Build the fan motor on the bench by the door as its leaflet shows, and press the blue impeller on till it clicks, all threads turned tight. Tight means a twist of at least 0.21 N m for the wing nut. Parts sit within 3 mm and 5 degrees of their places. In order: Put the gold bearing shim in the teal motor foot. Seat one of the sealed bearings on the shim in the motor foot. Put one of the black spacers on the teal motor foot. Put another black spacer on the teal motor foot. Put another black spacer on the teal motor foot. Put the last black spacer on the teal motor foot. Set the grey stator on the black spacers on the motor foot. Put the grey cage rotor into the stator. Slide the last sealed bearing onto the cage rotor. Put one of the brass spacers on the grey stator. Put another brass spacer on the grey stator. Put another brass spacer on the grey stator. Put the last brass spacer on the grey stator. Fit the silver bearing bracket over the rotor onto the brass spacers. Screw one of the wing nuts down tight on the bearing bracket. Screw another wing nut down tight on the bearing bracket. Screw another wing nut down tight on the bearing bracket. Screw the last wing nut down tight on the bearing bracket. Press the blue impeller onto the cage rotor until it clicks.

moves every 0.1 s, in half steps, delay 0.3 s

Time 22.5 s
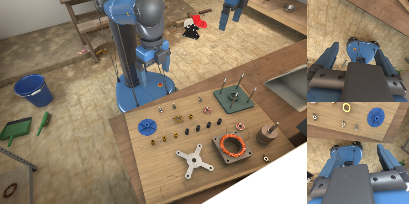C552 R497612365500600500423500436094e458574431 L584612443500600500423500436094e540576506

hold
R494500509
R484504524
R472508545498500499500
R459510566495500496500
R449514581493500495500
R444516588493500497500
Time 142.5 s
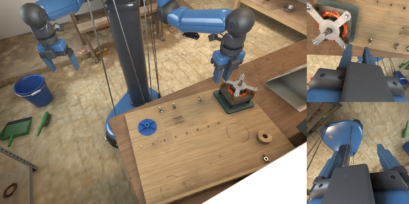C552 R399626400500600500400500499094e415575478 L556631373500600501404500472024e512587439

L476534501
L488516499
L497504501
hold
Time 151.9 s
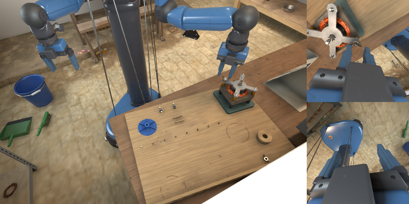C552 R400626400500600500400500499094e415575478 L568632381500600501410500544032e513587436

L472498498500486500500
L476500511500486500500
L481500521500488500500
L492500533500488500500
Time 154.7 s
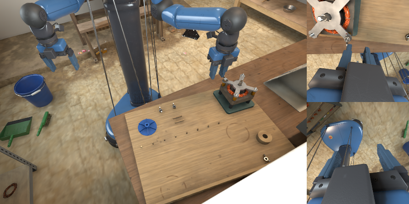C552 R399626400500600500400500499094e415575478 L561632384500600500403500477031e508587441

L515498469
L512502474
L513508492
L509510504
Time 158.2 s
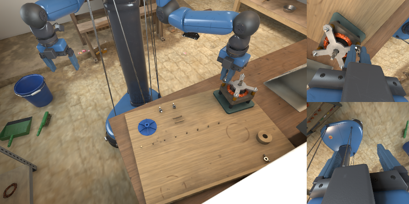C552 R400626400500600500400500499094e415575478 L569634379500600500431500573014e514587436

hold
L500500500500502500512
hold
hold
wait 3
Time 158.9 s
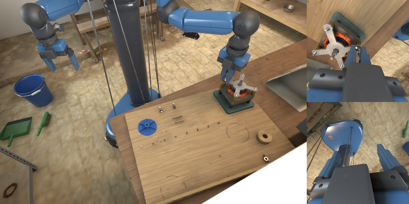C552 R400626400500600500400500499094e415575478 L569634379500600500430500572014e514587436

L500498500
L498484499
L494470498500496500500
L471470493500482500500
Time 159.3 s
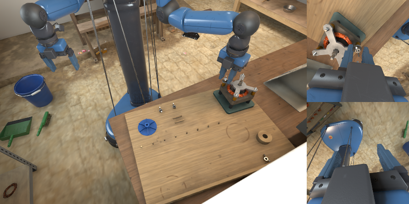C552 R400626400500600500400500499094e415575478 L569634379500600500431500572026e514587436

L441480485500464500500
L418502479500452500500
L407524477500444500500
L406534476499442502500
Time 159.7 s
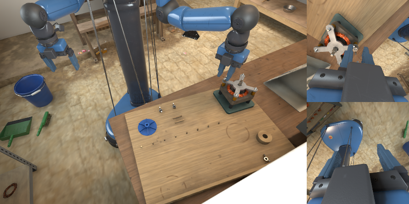C552 R400626400500600500400500499094e415575478 L562628377500600500422500562026e512587437

L406538476499442502500
L404538475499442502500
L406538476499442502500
L410536477499444502500
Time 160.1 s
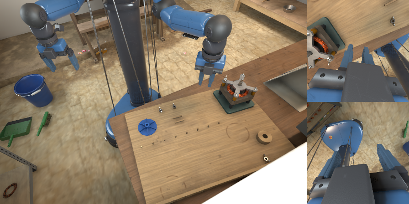C552 R400626400500600500400500499094e415575478 L542635372501600500403501524026e510587445

L416534478499448502500
L436526481499462502500
L457518489499474502500
L477508495499486502500
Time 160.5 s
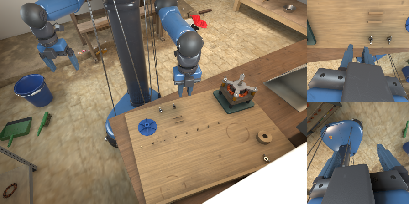C552 R400626400500600500400500499094e415575478 L522642367501600500402501482026e513587446

hold
L500500500
hold
L500502500
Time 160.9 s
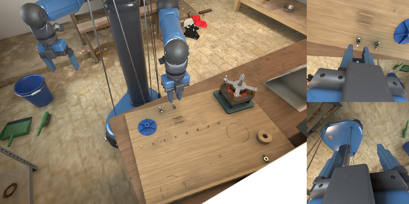C552 R400626400500600500400500499094e415575478 L516645365501600500405501470026e514587445

L500512500
L501524498502502501500
L501540498502504501500
L499552497499504502500
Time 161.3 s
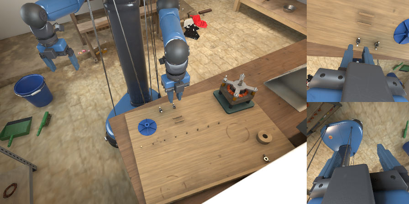C552 R400626400500600500400500499094e415575478 L516646365500600500405500470026e514587445

L500546500
L500532500500502500484
L500516500
L500506500
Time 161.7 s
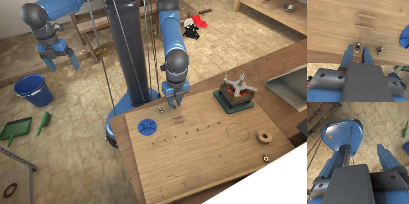C552 R400626400500600500400500499094e415575478 L516656365499600500404499473026e514587444

hold
L500500500
hold
hold
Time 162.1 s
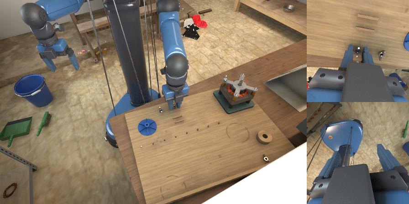C552 R400626400500600500400500499094e415575478 L516658365500600500404500473014e514587444

L500500500500500500495
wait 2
L503484502
L512468503
L535456509500498500500
L558450517
L575450521500498500500
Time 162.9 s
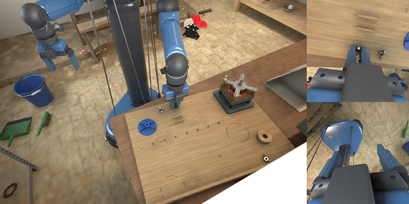C552 R400626400500600500400500499094e415575478 L517656365499600500404500473014e514587444

L586450523
L589450525501498498500
L590450523501496498500
L588450522
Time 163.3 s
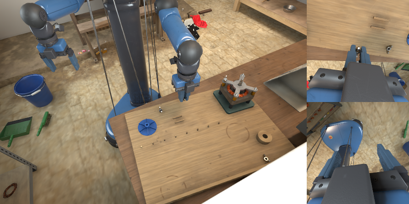C552 R400626400500600500400500499094e415575478 L530645369498600500404498472014e511586446

L589450525502498497500
L592456525502498497500
L594464524501498498500
L598480526501496498500
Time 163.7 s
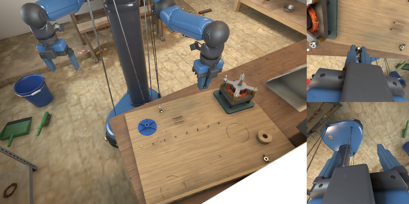C552 R400626400500600500400500499094e415575478 L550634374498600500405498470014e510587441

L599494527
L596502525501498498500
L588506522
L567506518501498498500
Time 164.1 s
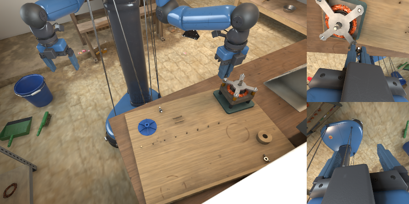C552 R400626400500600500400500499094e415575478 L570628380499600500405499468014e516587433

L543504511
L520502506
L506500502
hold
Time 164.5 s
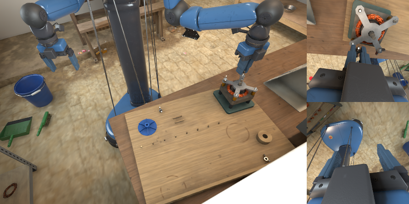C552 R400626400500600500400500499094e415575478 L587629384499600500406499466014e524586429

hold
L500510500
L498518499
L498520499
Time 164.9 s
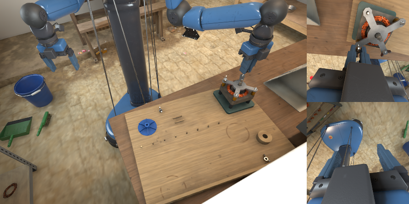C552 R400626400500600500400500499094e415575478 L589629385500600500406500466014e524586428

L500516500
L500510500498512499500
L500502500498526499500
L500500500500552500500
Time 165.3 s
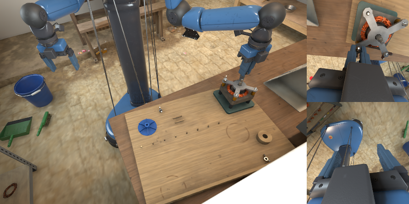C552 R400626400500600500400500499094e415575478 L588633385500600501406500466014e523587429

L500500500500576500500
L500500500500594500500
L500502500500604500500
L500502500500610500500
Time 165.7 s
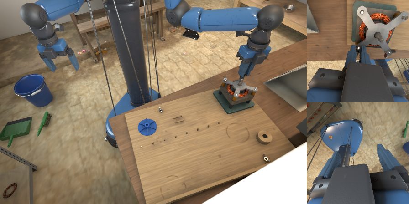C552 R400626400500600500400500499094e415575478 L588634385500600500400500496014e523587429

L500502500500608500500
L500502500500596500500
L500502500500578500500
L500502500500546500500
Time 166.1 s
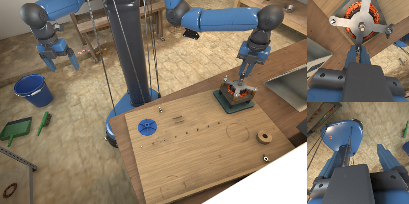C552 R400626400500600500400500499094e415575478 L588634385500600500427500568014e523587429

L500502500500516500500
hold
hold
L500502500500500500518
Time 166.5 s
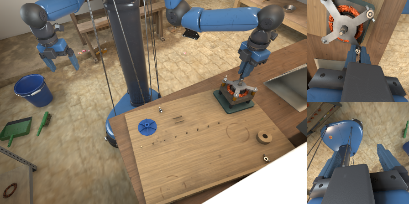C552 R400626400500600500400500499094e415575478 L588634385500600500466500594014e523587429

hold
hold
hold
hold
hold
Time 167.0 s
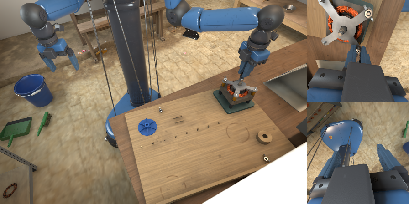C552 R400626400500600500400500499094e415575478 L588634385500600500467500594026e523587429

L507494500500496500500
L520486499500490500500
L530486498500488500500
L533494498500488500500
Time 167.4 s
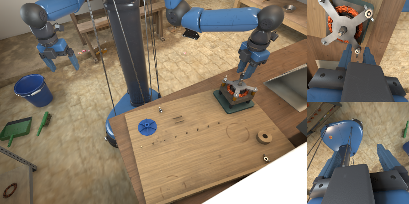C552 R400626400500600500400500499094e415575478 L589633385500600500466500594032e524587429

L530498491500488500500
L520500484500488500500
L508498477500486500500
L496498473500486500500
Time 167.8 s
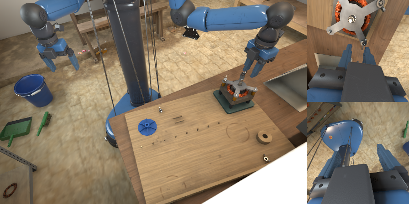C552 R400626400500600500400500499094e415575478 L595632384499600500457500590032e529586426

L483500472500488500500
L467500471500488500500
L459500475500488500500
L463500490500486500500
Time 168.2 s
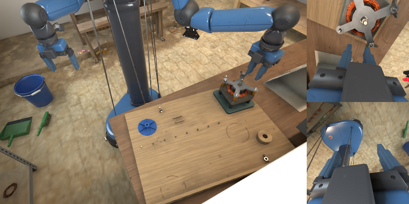C552 R400626400500600500400500499094e415575478 L596632379500600500449500586032e531585424

L472500506500486500500
L478500515499488502500
L487500523499488502500
L499500531500486500500
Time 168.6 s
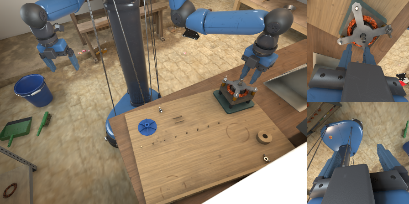C552 R400626400500600500400500499094e415575478 L588632376500600500440500580031e526586425

L513500535500486500500
L528500540502488501500
L539500535502488501500
L539500521500488500500
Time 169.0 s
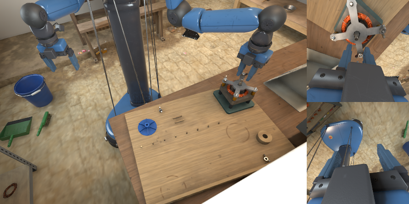C552 R400626400500600500400500499094e415575478 L587632381500600499432500574032e524586428

L533500505500486500500
L527500492501486498500
L518500483501488498500
L509498475499488497500
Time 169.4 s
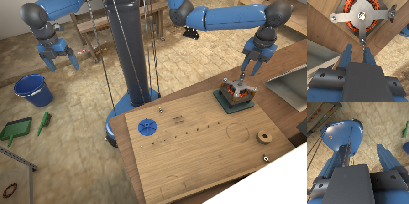C552 R400626400500600500400500499094e415575478 L595632386499600500425499567032e528586427

L496500466500488500500
L482500459500488500500
L472500462498486499500
L469500477500486500500
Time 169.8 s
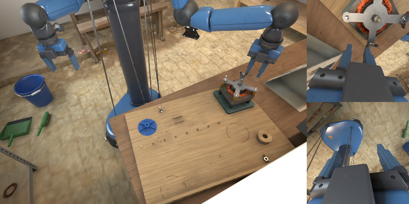C552 R400626400500600500400500499094e415575478 L597632382499600500419499559032e531585424

L471498493500488500500
L474498507499488502500
L481500518499488502500
L488500528500486500500
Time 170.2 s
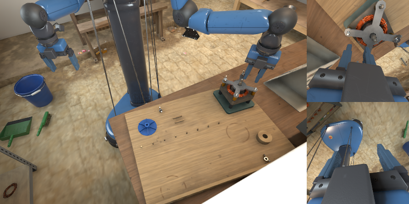C552 R400626400500600500400500499094e415575478 L591632376500600500414500551031e528585424

L499500538500486500500
L512500547500488500500
L521500548502488501500
L526500536502486501500
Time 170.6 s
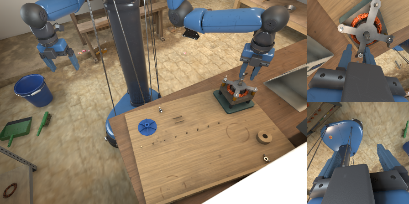C552 R400626400500600500400500499094e415575478 L589632381500600500409500542031e525586427

L529500517500486500500
L528502502500488500500
L524500489500488500500
L519500479501488498500
